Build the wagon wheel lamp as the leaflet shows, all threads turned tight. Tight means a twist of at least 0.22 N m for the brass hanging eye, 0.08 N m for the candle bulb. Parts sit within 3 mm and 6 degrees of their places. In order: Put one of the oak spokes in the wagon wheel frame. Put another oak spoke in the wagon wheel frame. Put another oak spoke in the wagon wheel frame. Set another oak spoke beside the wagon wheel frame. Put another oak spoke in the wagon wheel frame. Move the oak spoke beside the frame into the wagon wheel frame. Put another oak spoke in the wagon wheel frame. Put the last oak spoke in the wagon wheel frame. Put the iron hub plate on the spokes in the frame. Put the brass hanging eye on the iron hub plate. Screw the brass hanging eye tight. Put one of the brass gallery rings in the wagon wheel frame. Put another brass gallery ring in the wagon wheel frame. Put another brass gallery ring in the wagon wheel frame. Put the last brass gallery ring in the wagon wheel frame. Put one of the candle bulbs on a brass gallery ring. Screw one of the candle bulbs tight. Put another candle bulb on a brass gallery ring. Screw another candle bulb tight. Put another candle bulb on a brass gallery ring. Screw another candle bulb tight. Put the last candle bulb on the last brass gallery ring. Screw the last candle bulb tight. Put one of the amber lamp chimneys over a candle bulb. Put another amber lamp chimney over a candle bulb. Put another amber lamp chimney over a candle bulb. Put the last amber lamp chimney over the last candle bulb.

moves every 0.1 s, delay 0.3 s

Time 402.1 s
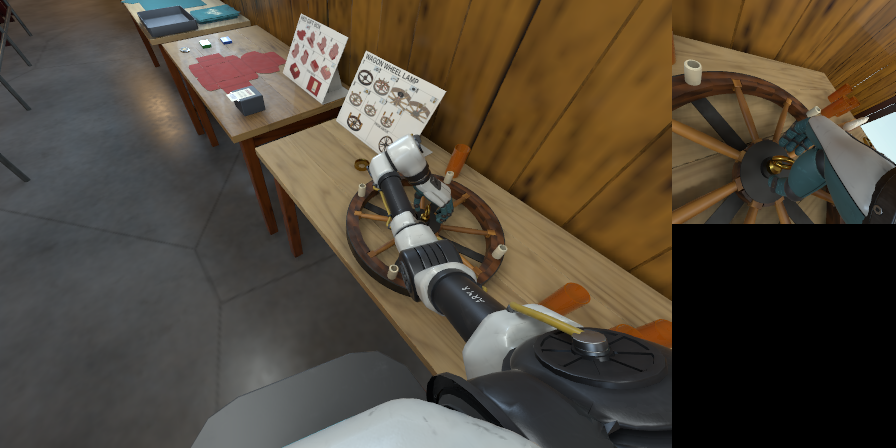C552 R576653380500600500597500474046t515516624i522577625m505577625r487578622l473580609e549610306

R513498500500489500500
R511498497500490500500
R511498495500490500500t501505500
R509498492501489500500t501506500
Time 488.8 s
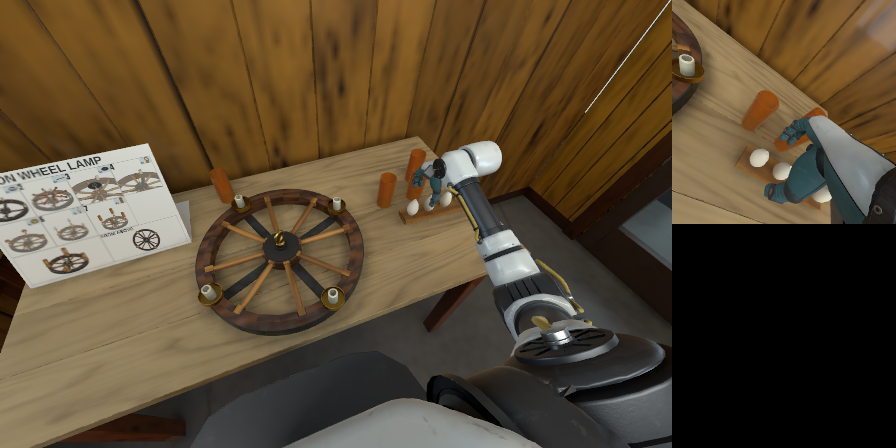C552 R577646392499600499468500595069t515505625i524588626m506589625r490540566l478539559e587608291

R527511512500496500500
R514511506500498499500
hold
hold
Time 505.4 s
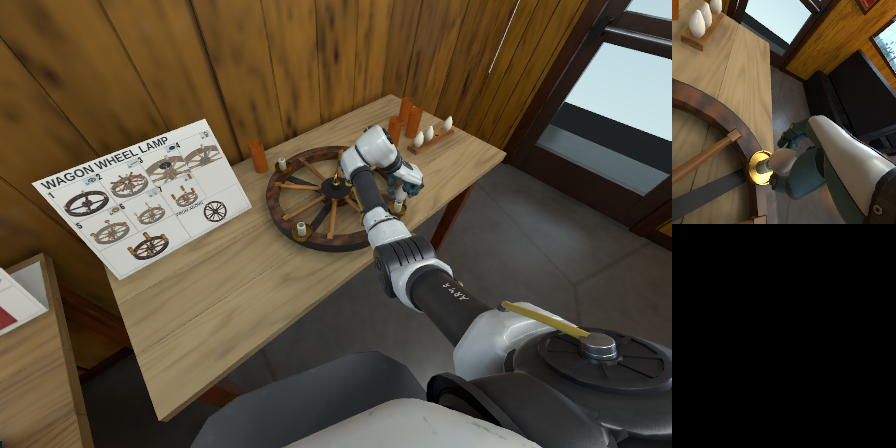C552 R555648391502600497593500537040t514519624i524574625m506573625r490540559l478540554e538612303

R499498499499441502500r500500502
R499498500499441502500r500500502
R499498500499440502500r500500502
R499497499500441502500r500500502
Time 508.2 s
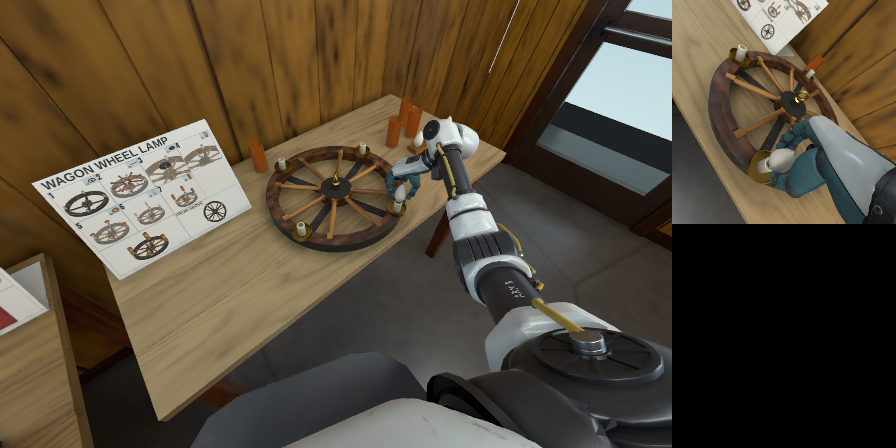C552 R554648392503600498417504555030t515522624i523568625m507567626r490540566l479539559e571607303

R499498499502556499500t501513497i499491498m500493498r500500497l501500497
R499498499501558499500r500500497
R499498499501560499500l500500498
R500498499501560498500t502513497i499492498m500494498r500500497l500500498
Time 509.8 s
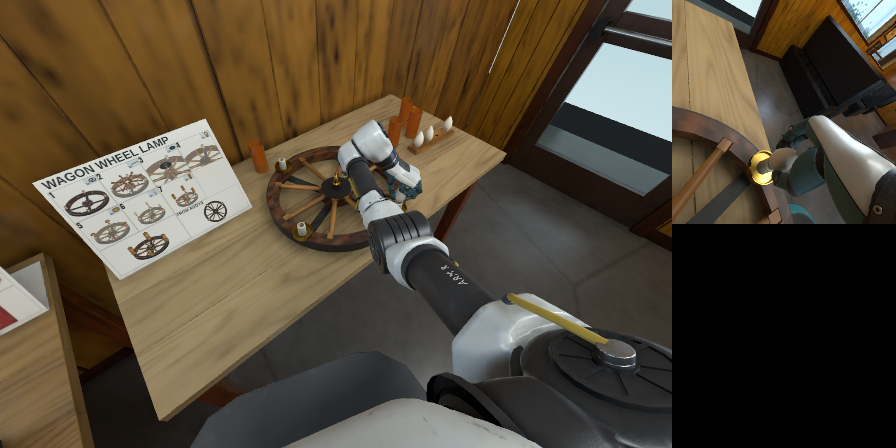C552 R555649391502600499598498482026t513525624i524566625m506566625r490542556l478542551e532595316

R500497498500500500500
Rt505514497r500501500
hold
hold
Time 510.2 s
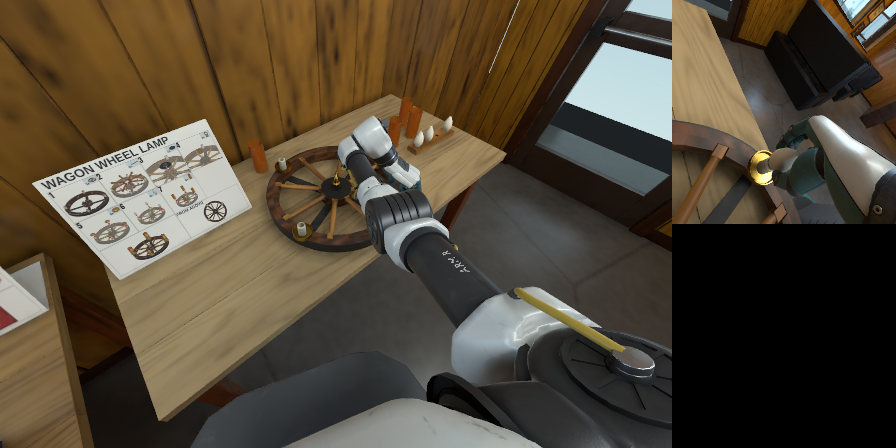C552 R555649391502600498597498475026t513525624i524566625m506566625r490542556l478542551e531591318

R500497498499497500500t502507499i499496499m500497499
R500497499499493500500t499500500i500499500m500500501r500499500
R500498499499483500500t499498500i500502500m500502500
R500498498499474501500t500496500i500504500m500504500
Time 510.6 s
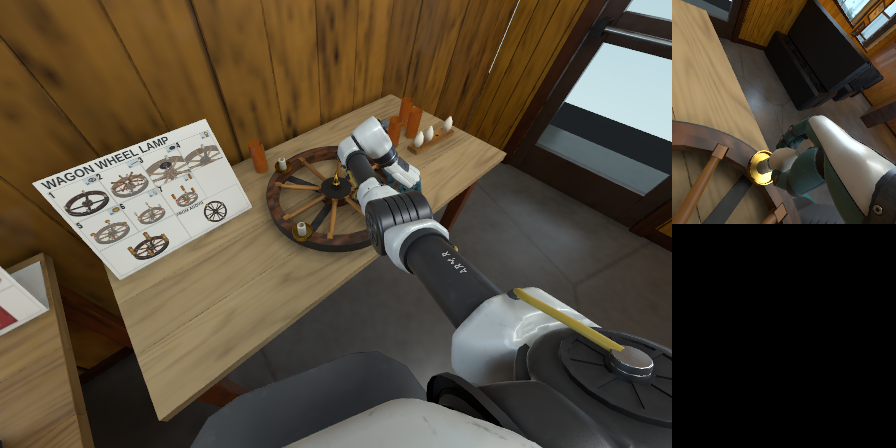C552 R555649391502600498597498476027t514525624i523567625m506566625r490543556l478542551e532592318

R499498497499468501500i500504500m500504499
R499497498499464501500i500503500
R499498499499456501500i500502500m500502500r500500502l500499501
R500499499499448501500t501500500i500502500m500502500r500500504l500499504
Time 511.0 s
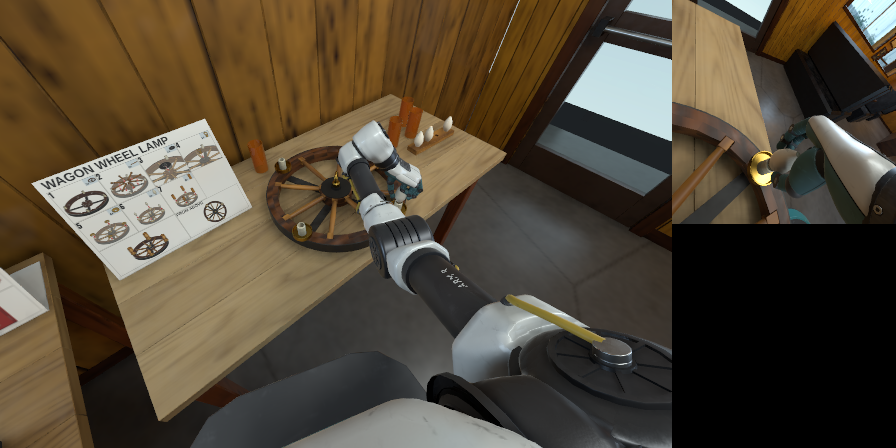C552 R555648391502600498600498507034t513521624i523570625m506570625r490542556l478542551e535605309

R500498499499443501500r500499503l500499503
R499498499499440501500r500499506l501499505
R499497499499440501500r500499505
R499498499499441502500l500500503
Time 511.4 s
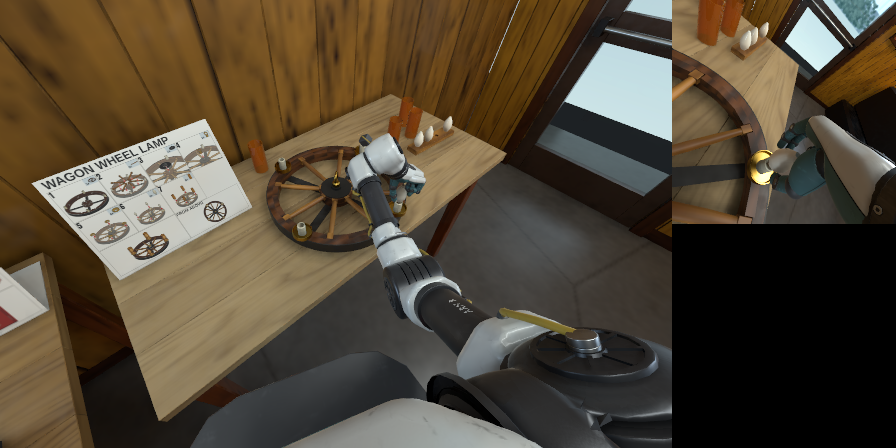C552 R555649391502600497573501568037t514520624i523573625m506573625r490542559l478541554e544618297

R499498500499440502500r500499503l500500502
R498498500499441502500t501500500r500500502
R498497499499444503500r500500502
R499497499499447503500l501500501
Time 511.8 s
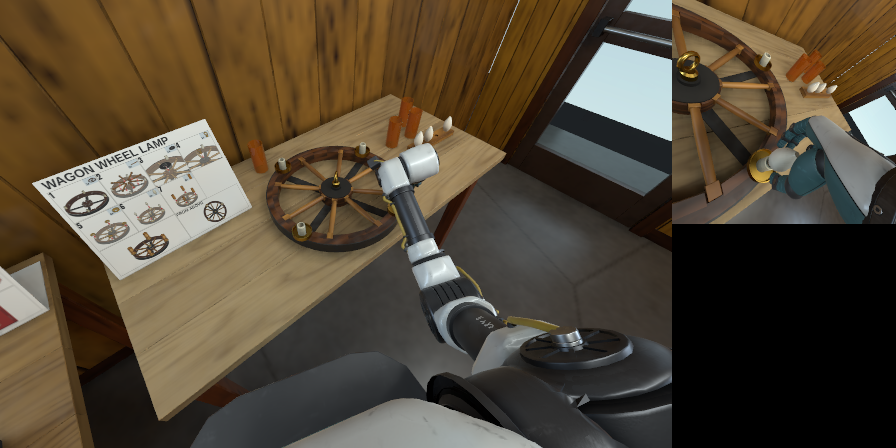C552 R555649392503600497499503600037t514520624i523573625m506573625r490540564l478540558e562620292

R499497499499448502500
R499497499499449502500
R499497499499455502500l500499501
R499496499499465502500
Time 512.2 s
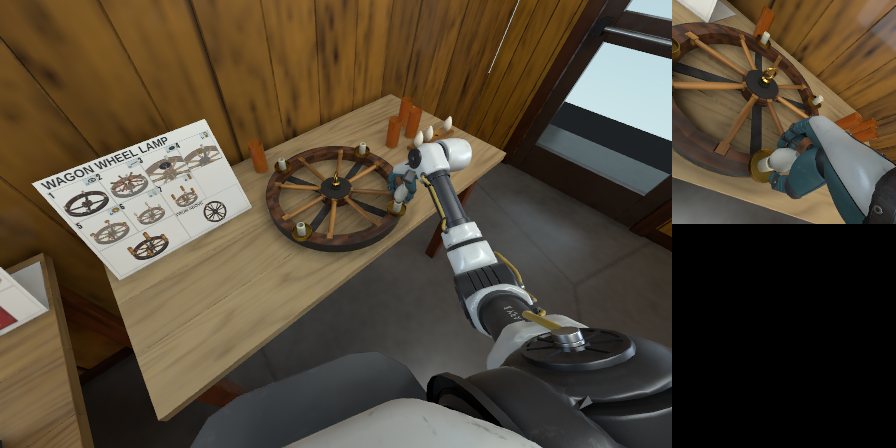C552 R554649392503600498438504578038t515520624i523573625m506573625r490540566l478540559e571614295

R499497499499473501500
R499497498500475501500
R499498498500476500500
R499497498500482500500
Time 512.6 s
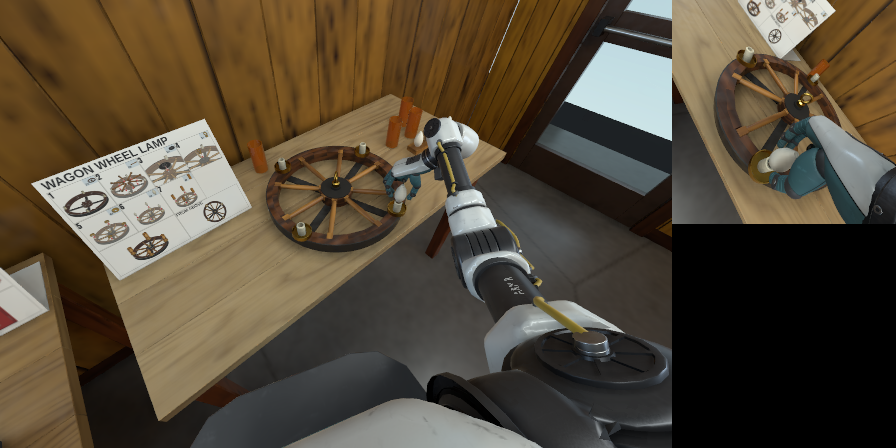C552 R554649392502600498404503528038t515520624i523573625m506573625r490540566l478539560e567600310

R499497498500490500500
hold
R500498497500500500500
hold
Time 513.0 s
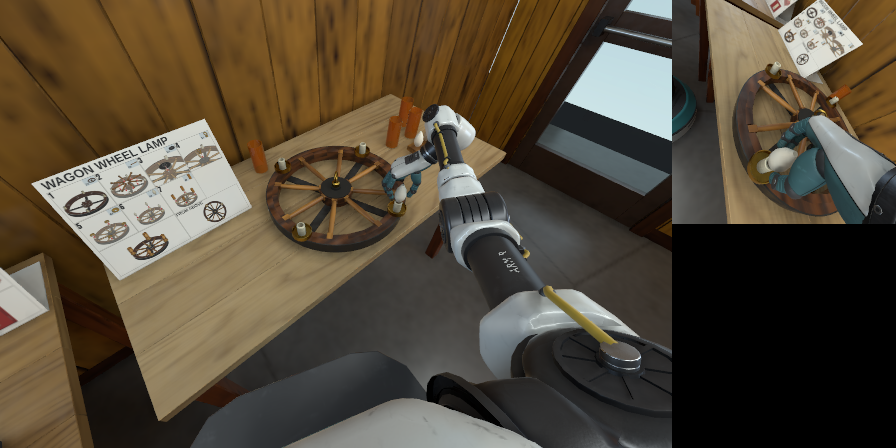C552 R554649392502600498400502504038t515520624i523573625m506573625r490540566l478539560e561590318

hold
R499497498500503499500t500505500i500495500m500496500
R499498498500507499500
R500498498500516499500t500505500i500495500m500496500
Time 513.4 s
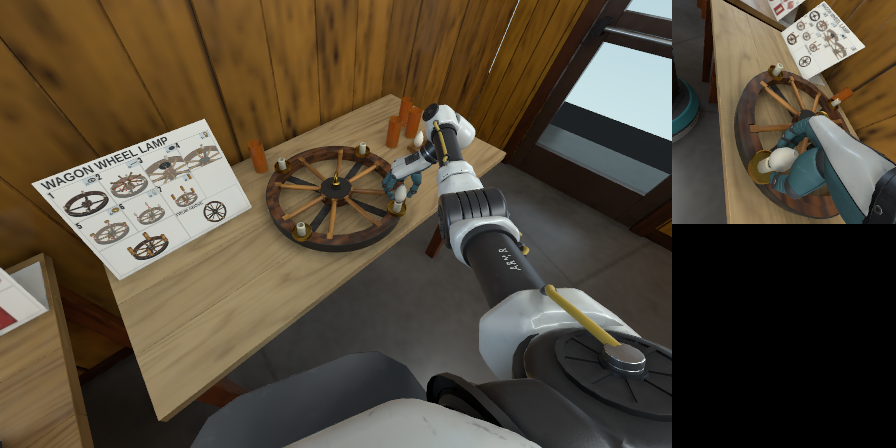C552 R554649392502600498400502503038t515520624i523573625m506573625r490540566l478539560e561590318

R500498498501524500500t500499500i500495500m500496500
R499498498501529500500i500499500m500496500
R499498498501532500500m500496501
R499498498501538499500t501504499i500497499m500499499
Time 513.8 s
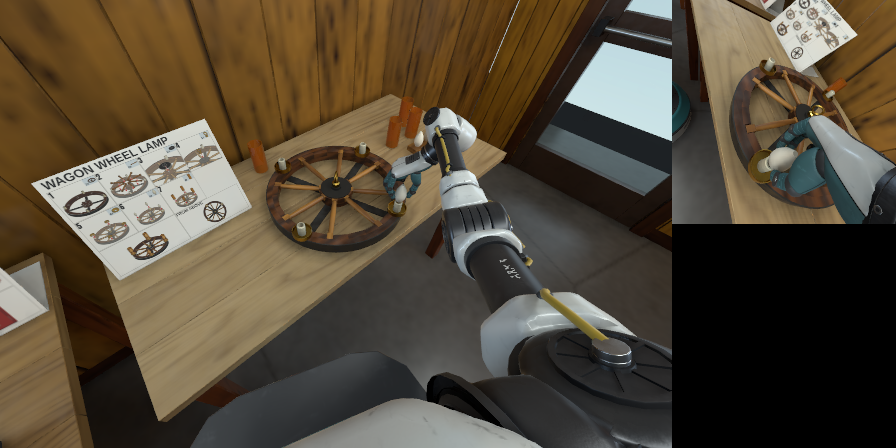C552 R555649392502600497403503523029t515524625i524568626m506568625r490540566l478539560e566598312

R500499498501546499500t501510498i499494498m500497498r500500498l501501498
R500499498501551499500t501515497i499492498m500495497r500500497
R500498499501553499500t501514497i499492498m500494498l501500497
R499498499501556499500r500500497l501500497
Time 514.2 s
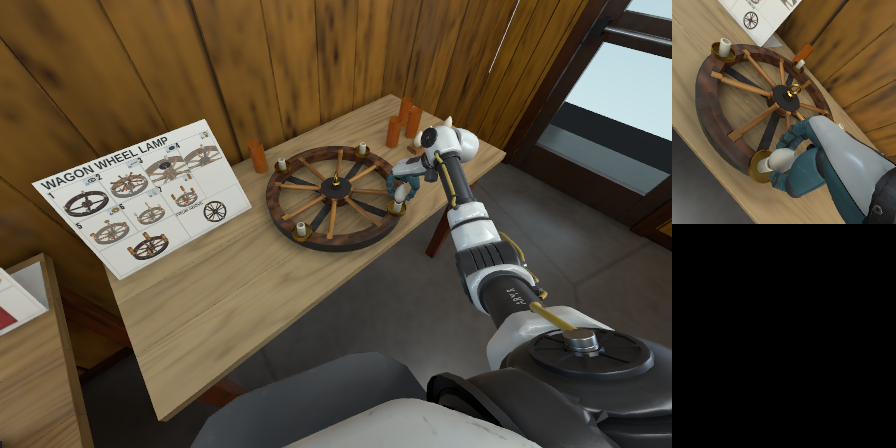C552 R554649391502600497427504569028t515524624i524567625m506567625r490540566l479539559e572610299

R499498499502558498500i499491498r500500497
R500498499502560498500r500500497l500500498
R500498499501560498500r500500497l500500498
R500498499501560498500
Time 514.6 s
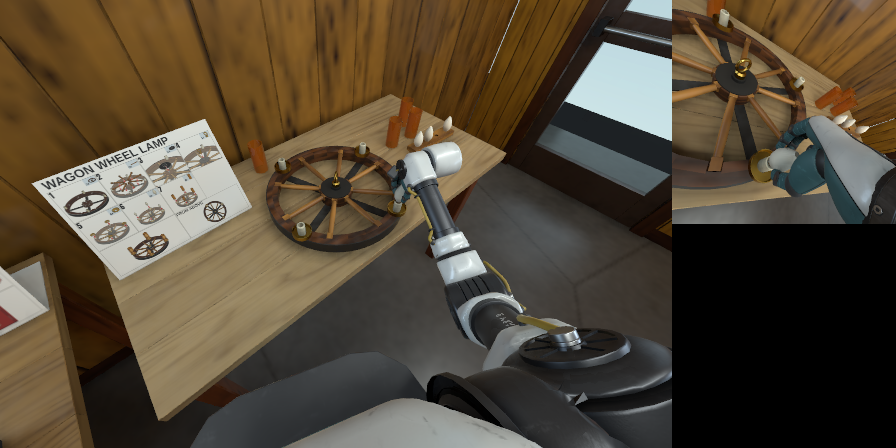C552 R555649392501600497494503600026t515525624i524567625m506566625r490540562l479540556e563620291

R500498499501559498500t502513497i498492498r500501497l500501498
R500498499501559498500
R500498499500557498500
R500498498500552498500r500501498l500501498
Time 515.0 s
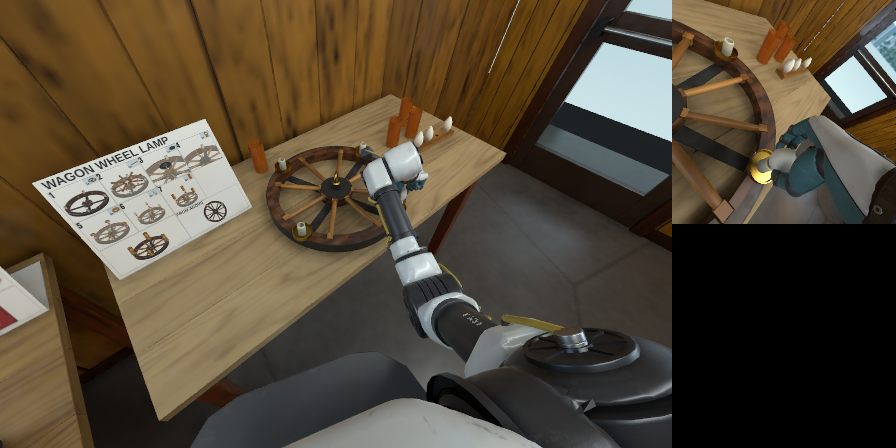C552 R555649392501600498570501572026t514525624i524566625m506566625r490540559l479540554e545619296

R500498498500541498500
R500498498500533498500
R500498498500528499500r499501499
R500498498500526499500
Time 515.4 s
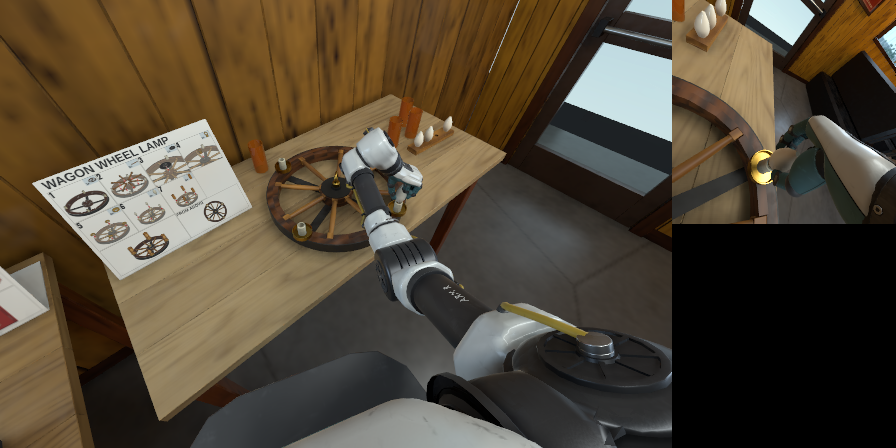C552 R555649391501600498599499517026t514525624i524566625m506566625r490541557l478541552e537609306

R500497498500518499500
hold
hold
R500497498500500500500
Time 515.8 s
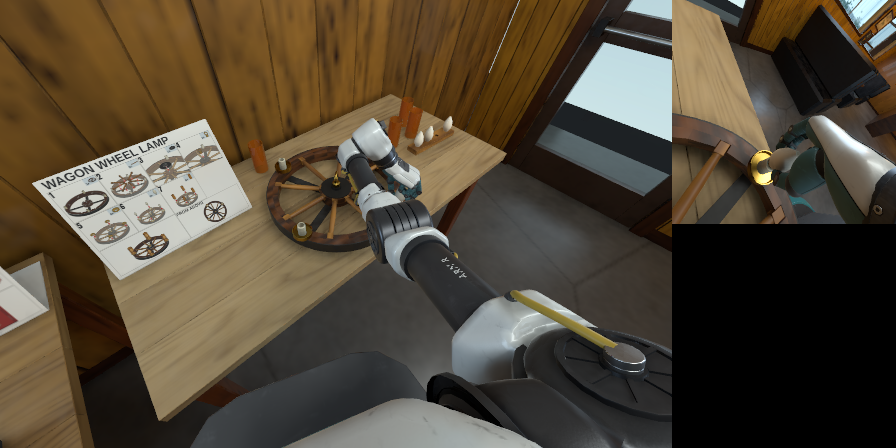C552 R555649391502600498598498479026t514525624i524566625m506566625r490542556l478541551e532595316

hold
hold
R500498498500497500500t502507499i499496499m500497499
R500498498500493500500t500501500i500499500m500499500
R500498498500483500500t500498500i500502500m500502500
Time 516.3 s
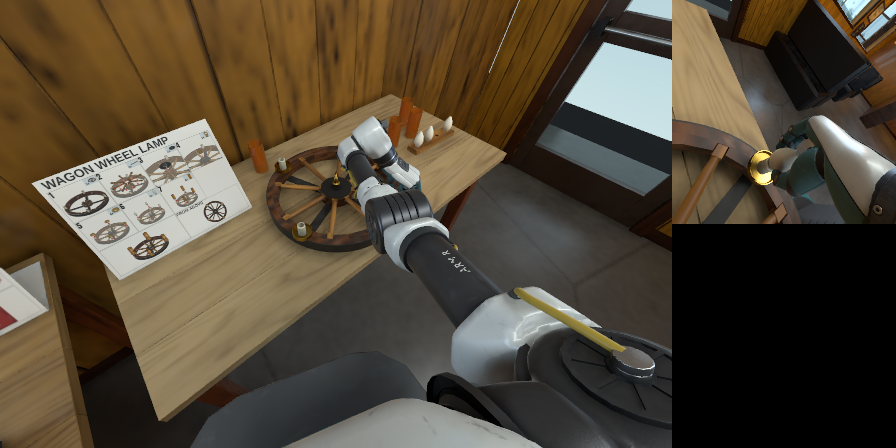C552 R555649391502600498597498475026t514525624i524566625m506566625r490542556l478541551e531591318

R500498498500474500500t500496500i500504500m500504500
R499498498499469500500i500504500m500504500
R499498499499465501500m500503500
R499498499499455501500i500503500m500502500
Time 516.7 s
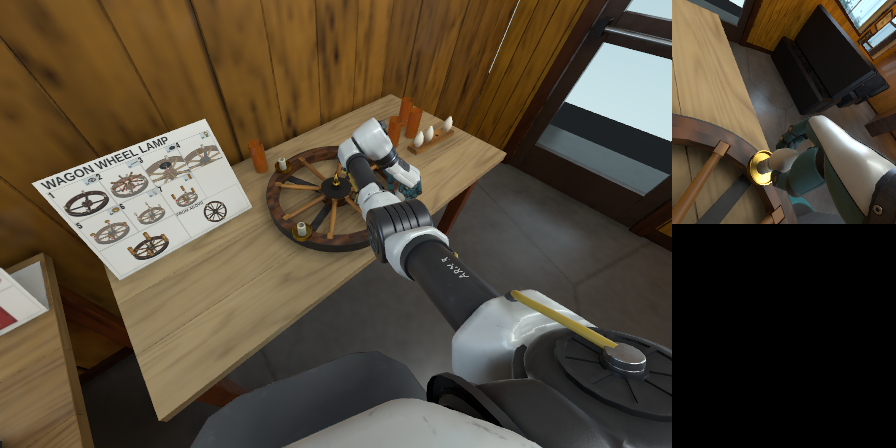C552 R555649391502600498600498491030t514523624i524567626m506568625r490542556l478541551e534601312

R500499499499447501500m500502500r500498503l501498503
R500498499499443501500r500498506l501498505
R500498499499441502500l500499504
R499497499500440502500l500500502
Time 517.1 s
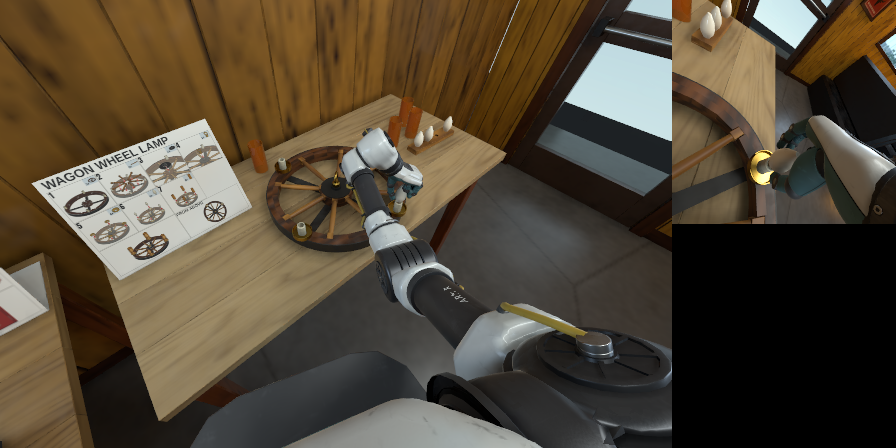C552 R555649391502600497590500544036t514521624i524572626m506571625r490542556l478541551e541615300

R499498499500440502500r500500502l500500502
R498498500499440502500r500500502
R498498500499441502500
R499497500499444502500r500500502l501500502
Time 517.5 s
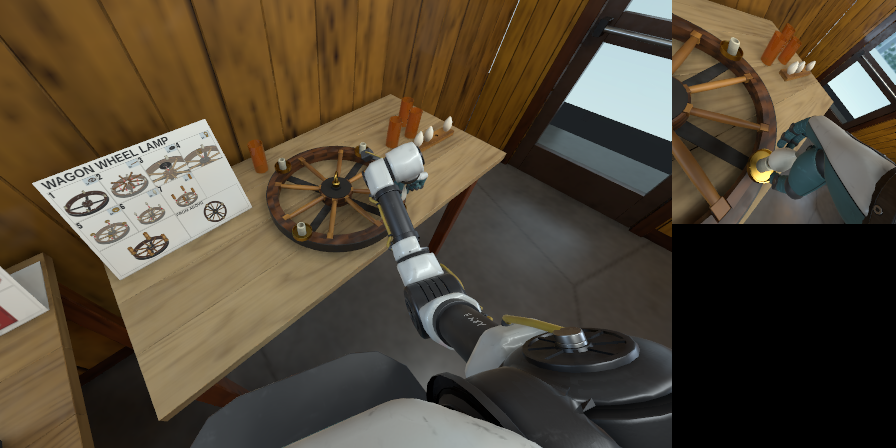C552 R555649392502600497539502592037t514520624i524573626m506573625r490540562l478540556e553621293

R499497499499446502500r500500502
R499497499499449502500r500500502
R499497499499450502500l500500501
R499497499499456502500
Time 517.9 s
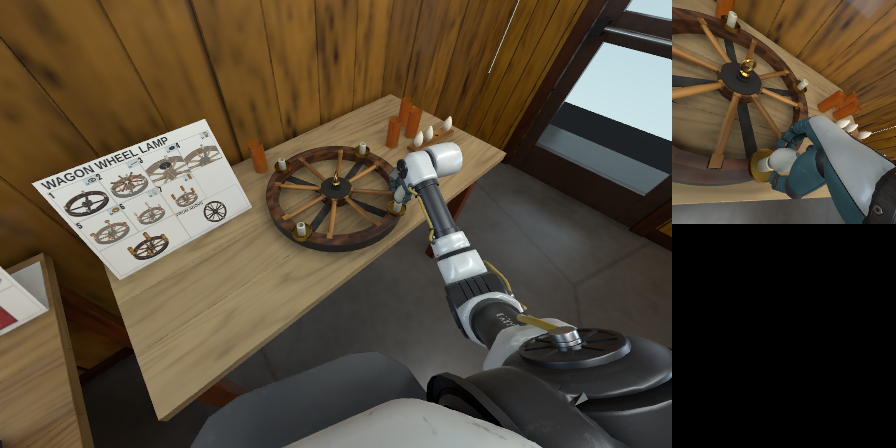C552 R554649392503600498453504588037t514520624i524573626m506573625r490540564l478539558e571614296

R499497499499465502500
R499498498499472501500
R499497498499476501500
R499497498500477500500
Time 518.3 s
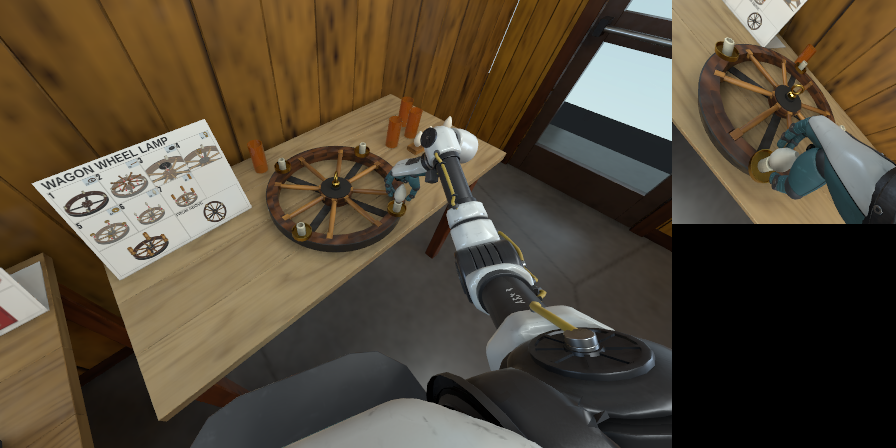C552 R554649392502600498409503542037t514520624i524573626m506573625r490540566l478539559e569603308

R499497498500481500500
R499497497500489500500
hold
hold
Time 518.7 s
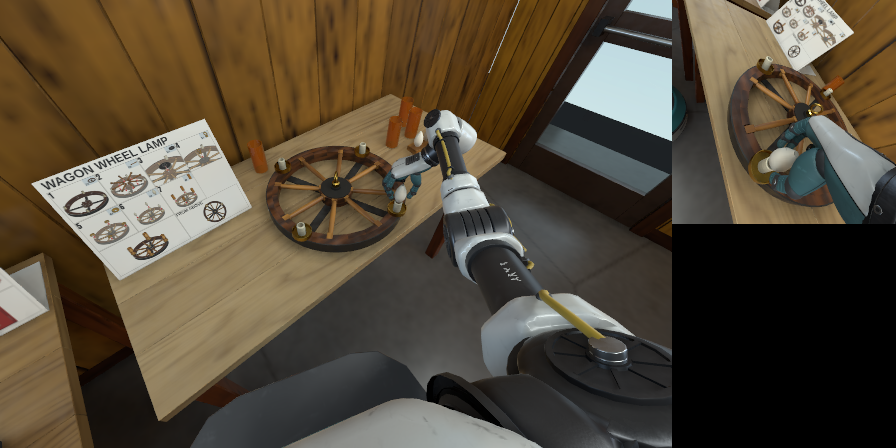C552 R554649392502600498401502513037t514520624i524573626m506573625r490540566l478539559e564595315

R500498498
hold
hold
R499498498500503500500t501505500i500494500m500495500
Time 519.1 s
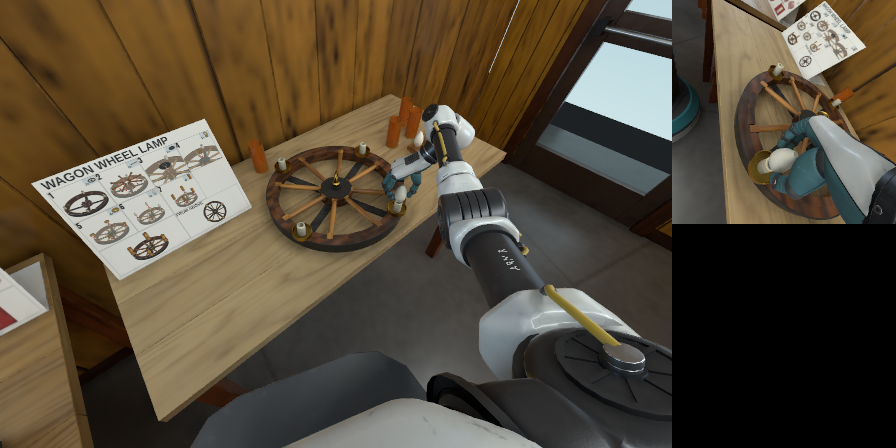C552 R554649391502600498400502503037t514520624i524573626m506573625r490540566l478539559e561590318

R499498498500508500500
R500498498500516499500i500494500m500495500
R500498497501523499500t500499500i500494500m500495500
R499498497501528499500i500499500m500495500
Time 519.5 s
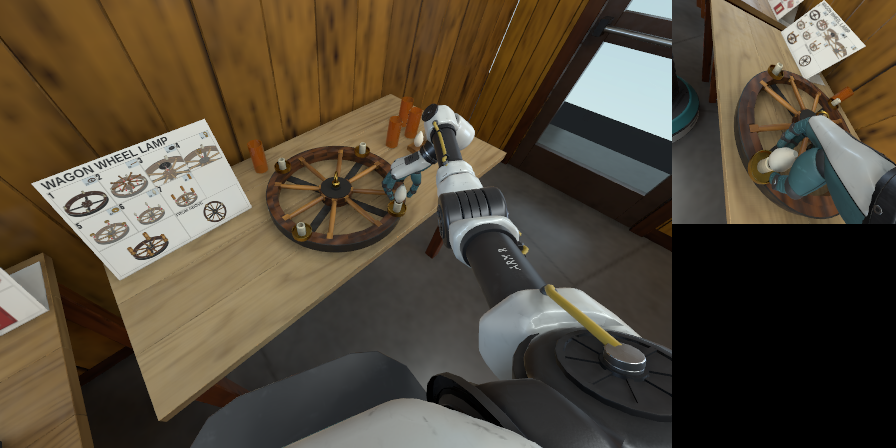C552 R554649392502600498400502505036t515521624i524572626m506572625r490540566l478539559e561590318

R500498498501530500500m500498500
R500498499501536500500t501506499i499496499m500498499
R501499499501544499500t501512498i499493498m500495498r500500497l501500498
R500499498501549499500t501516497i499491498m500493497
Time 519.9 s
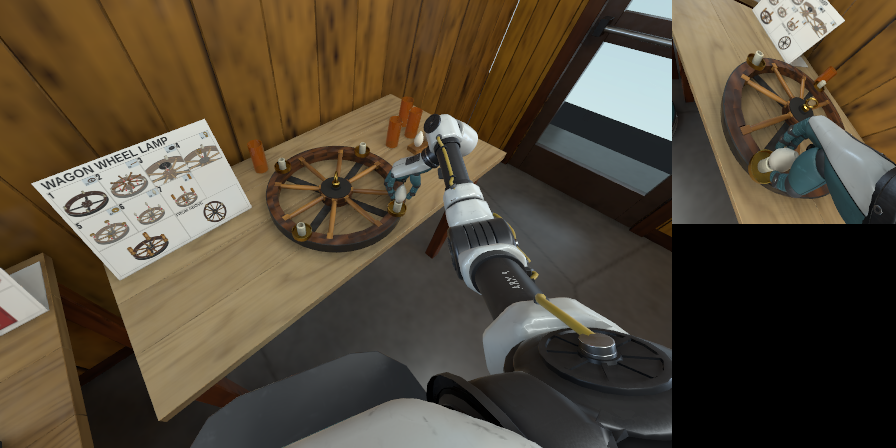C552 R554649391502600498407503537030t515522624i524567626m506566626r490540566l478539559e570604306

R499498498501552499500t501514497r500500497l501501497
R499498499501555499500i498491498r500500497
R499499499501557498500m499492497l501500498
R500498499501559498500t502513497r500500497l500500498
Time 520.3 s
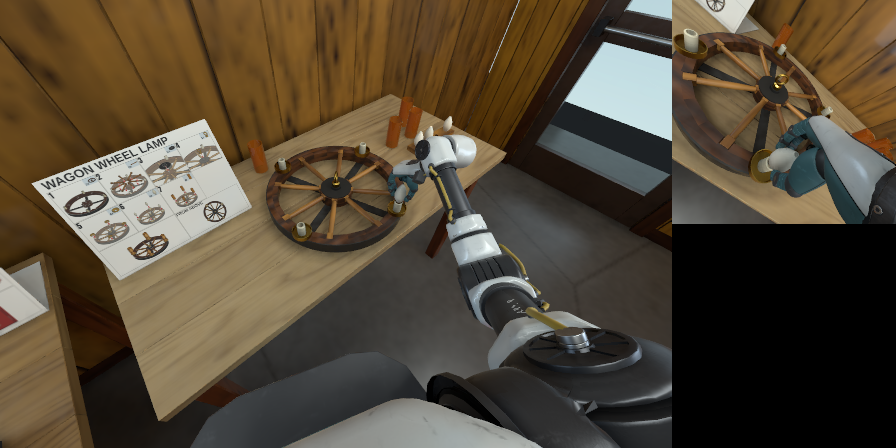C552 R555649392502600497445503584026t514525624i524566626m507566626r490540563l479539557e571615294

R500498498501560498500l500500498
R500499498501560498500m500493497r500501497l500500498
R499499498501561498500
R499498498501560497500r500501498l500501498
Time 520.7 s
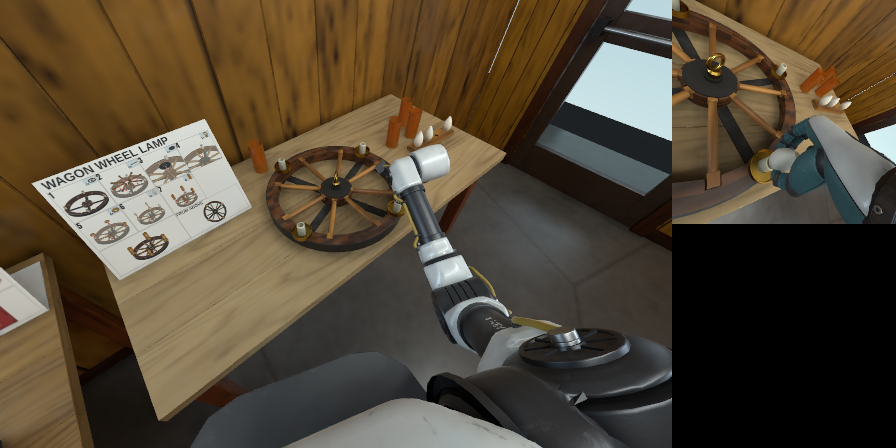C552 R555649392501600498520502598026t515525624i524566626m506566625r490540560l479540555e555621292

R499498498500558497500
R499498499500553498500
R500498498501542498500r500501499l500501499
R500498498501532499500
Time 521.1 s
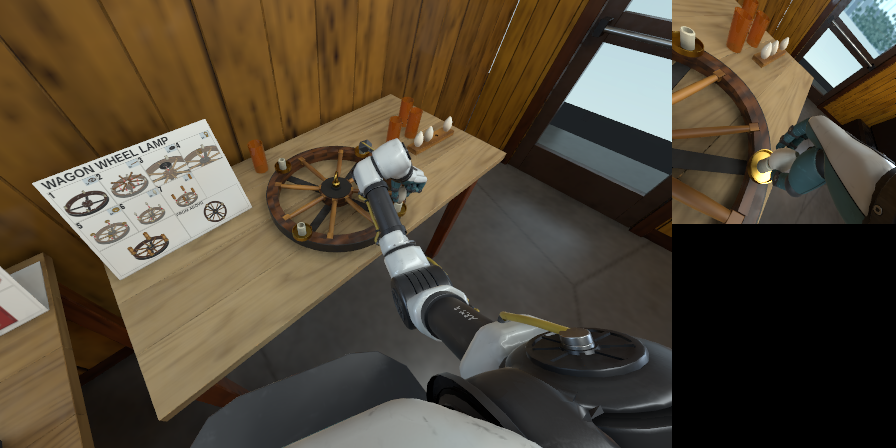C552 R555649391501600498586500551026t515525624i524566626m506566625r490541558l478540552e539613302

R500498498501528499500t501511498i499493498m500495498r500501499
R499498499501526499500t501509498i500494498m500496498r500501499
R499498498500520499500
R499497498500510500500
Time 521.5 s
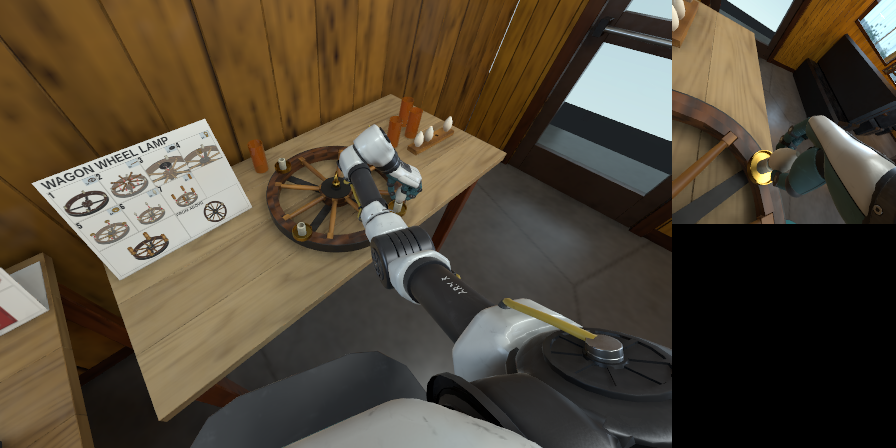C552 R555649391501600498600498498026t514524624i523566626m506566625r490542557l478542551e533600313

R500497498500503500500t503509498
hold
hold
hold
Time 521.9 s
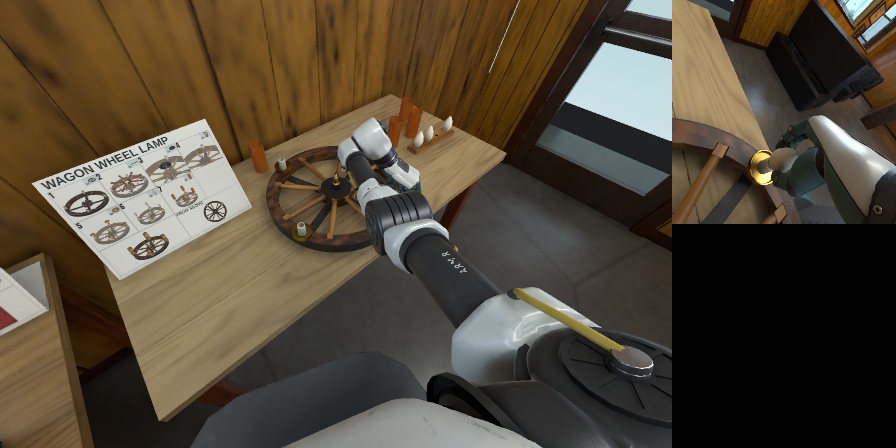C552 R555649391502600498597498476027t513524624i524566626m507566625r490543556l478542551e531591318

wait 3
R500497499500497500500t502507499i499496499m500497499
R500497499500493500500t501502500i500499500m500499500
R500497499500483500500t500499500i500501500m500501500
R500497499500474500500t500497500i500503500m500504500
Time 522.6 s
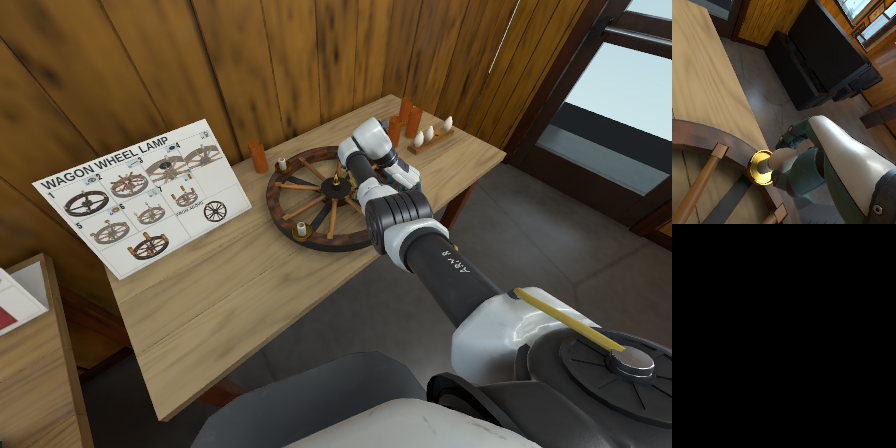C552 R555649391502600498597498476027t514524624i524566625m507566625r490543556l478542551e531591318

R500498498500469500500t500496500i500504500m500504500
R500498498499465501500
R499499498499456501500t500499500i500503500m500503500
R499498499499447501500t500501500i500503500r500498503l500500503
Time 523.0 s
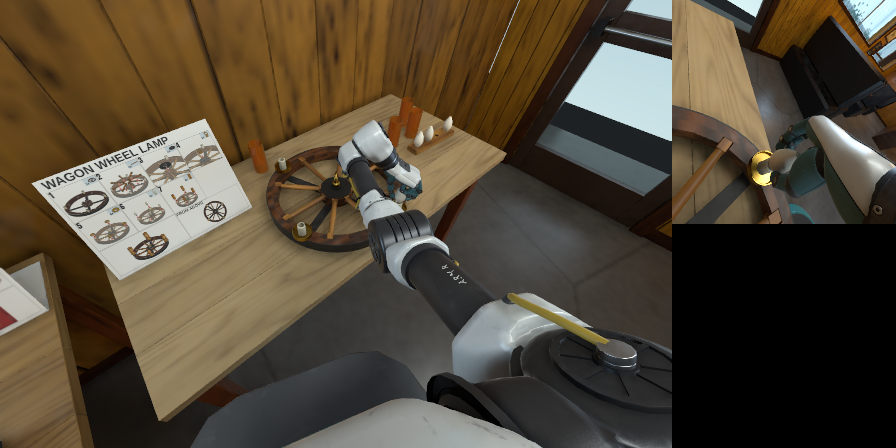C552 R555649391502600498600498497030t514522624i524567626m507568625r490543556l478542551e533601312

R500498499499443501500t501502500m500502500r500498506l501498505
R500497499499441502500t501501500i499501500r500499504l500499503
R499498499499440502500r500500503l501498505
R499498500500439502500r500500502
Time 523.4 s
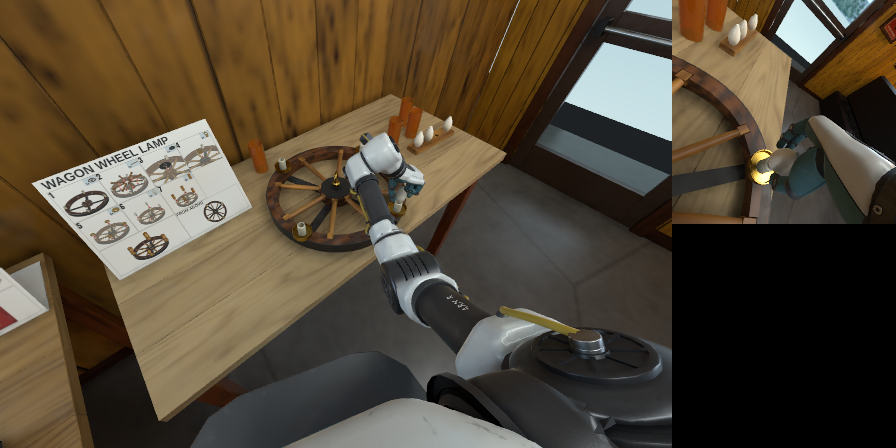C552 R555649391502600497579500561037t514520624i524572626m507572625r490541558l478542553e544618297

R499498500500440502500
R499497499499441502500r500500502l500500502
R498497499499445502500r500500502
R498497499499447502500
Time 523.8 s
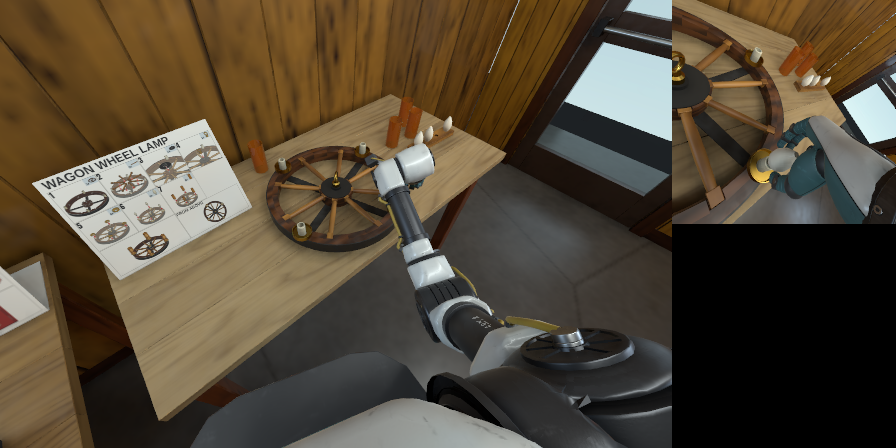C552 R555649392502600497519502598037t515521624i523573626m507573625r490541562l479539558e558621292

R499497499499449502500r500500502
R500497499499449502500
R499498499499455502500
R499497499499465502500
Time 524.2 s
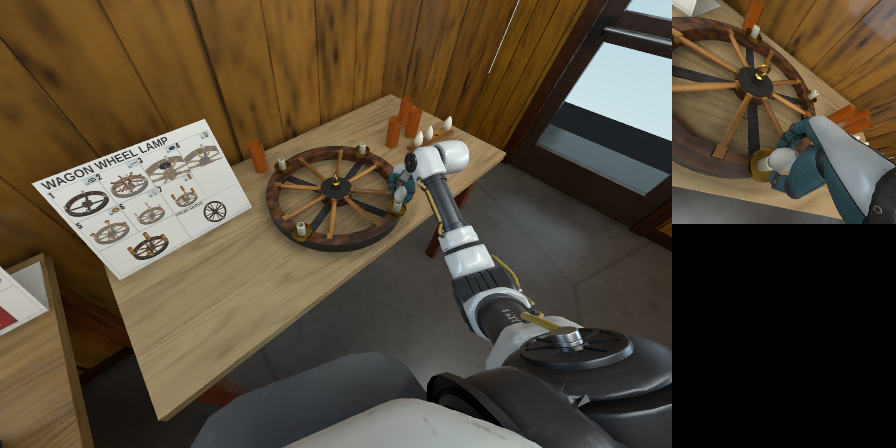C552 R554649392503600498438504578037t515521624i523573626m507573625r490541564l478539560e572612298

R499497499499473501500
R499497498499476501500
R499498498500477500500
R499497498500481500500
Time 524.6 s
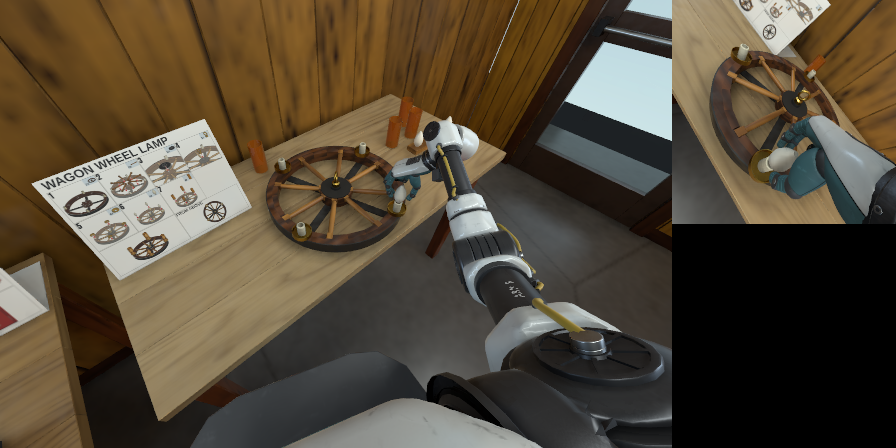C552 R555649392502600498406503533037t515521624i523573626m507573625r490541566l478539560e567600310

R499497498500489500500
hold
hold
R500497497
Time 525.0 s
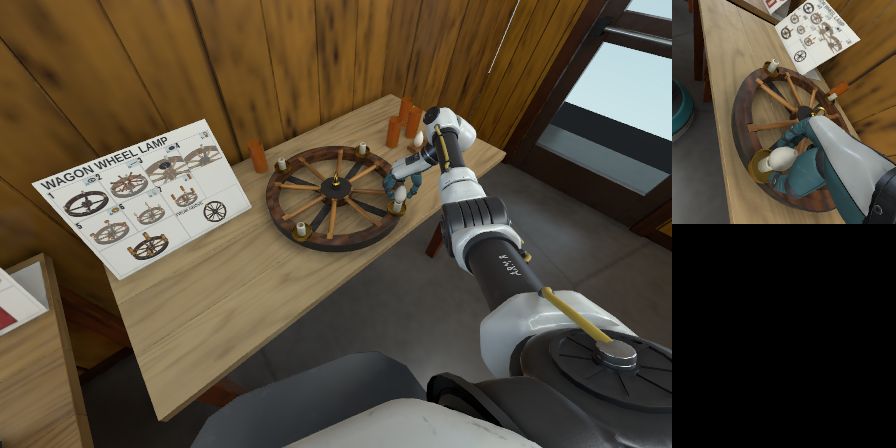C552 R555649392502600498400502507037t515521624i523573626m507573625r490541566l478539560e562591317

hold
hold
hold
hold
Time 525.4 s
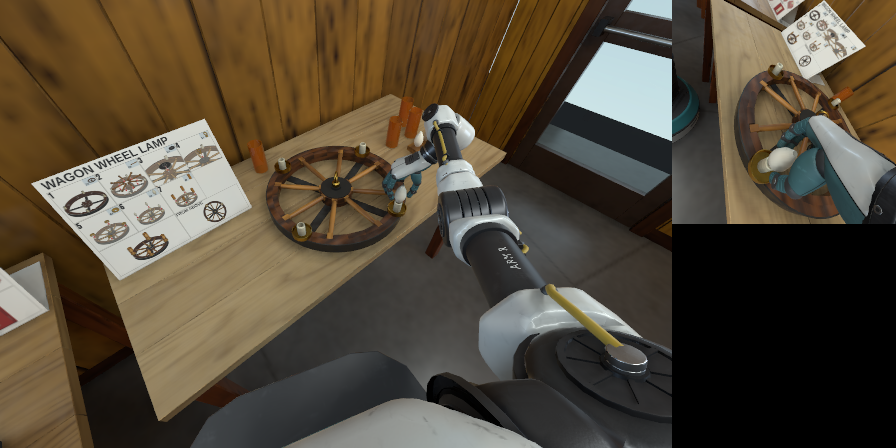C552 R555649392502600498400502503037t515521624i523573626m507573625r490541566l478539560e561589319

hold
R498498497
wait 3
R499498498500503500500t500505500i500494500m500495500
R500498498500507500500
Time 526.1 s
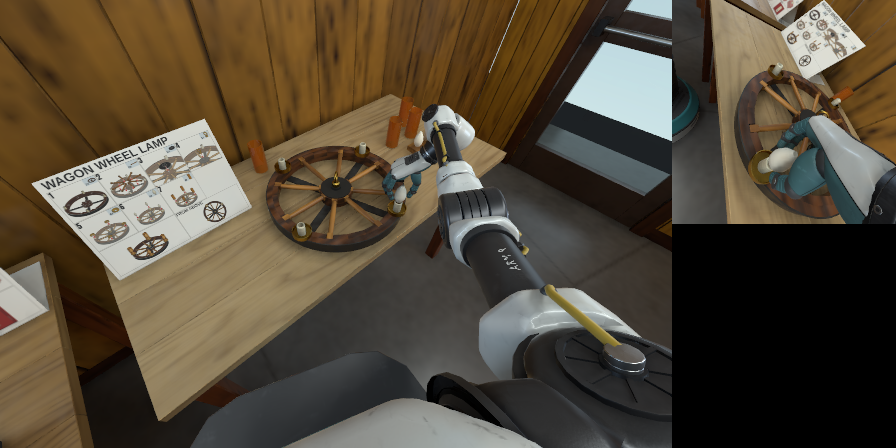C552 R554649391502600498400502504037t515521624i523573626m507573625r490541566l478539560e561590318

R500498498501516499500i500494500m500495500
R500498497501524499500t500498500i500496500m500495500
R499498497501528499500i500498499m500495500
R500498498501531500500t501501500i500497499m500499500
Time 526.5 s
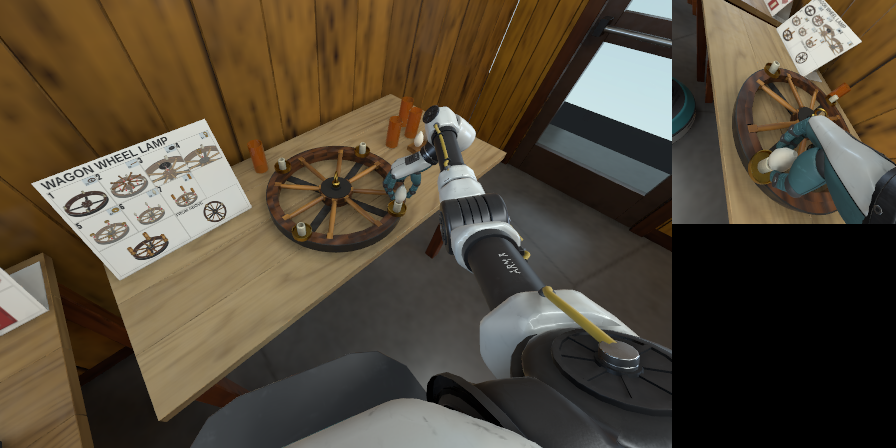C552 R555649392502600498401502514029t515524624i524568626m507568625r490541566l478539560e564595315

R500499499501538499500t501508499i500495499m500497499l501500499
R501499499501546499500t501514497i499493498m499495497r500500497l501500497
R500499498501551499500t501516497i499491498m499492497
R500498498501554499500t501514497m499492497
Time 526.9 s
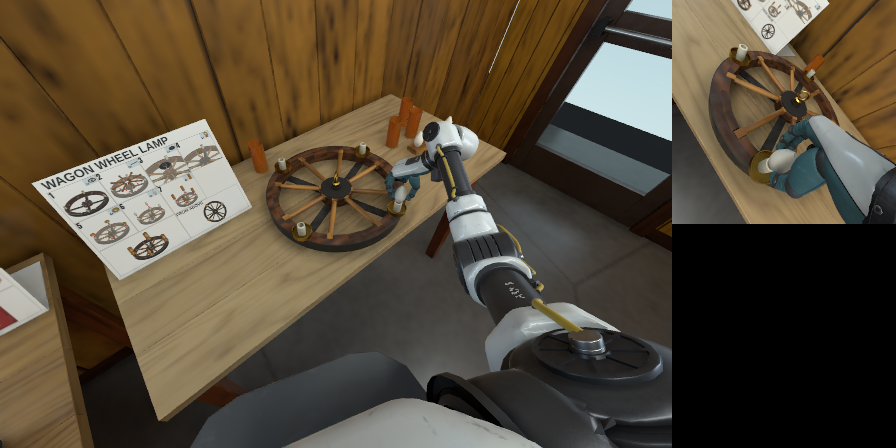C552 R554649391502600498417503555029t515523624i524566625m507567626r490541566l479539559e571607302

R500498499501555499500r500500497l500500498
R500498499501558499500l500500498
R500499499501559498500r500500497l501500498
R500499498501560497500i498491497r499500497l501501498
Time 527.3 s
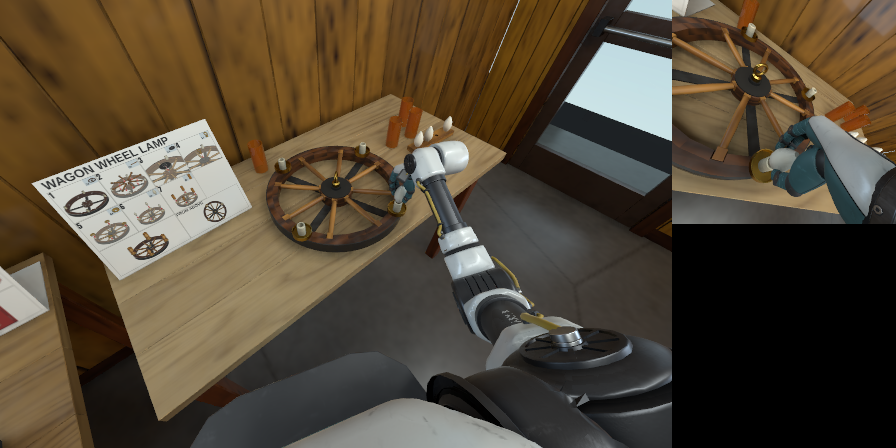C552 R555649391502600497474503597026t514525624i525566626m506567625r490541562l479539556e568618292

R500498498501560497500
R500498498501560498500r500501497l500500498
R500498498501559498500l500500498
R500498498501556497500
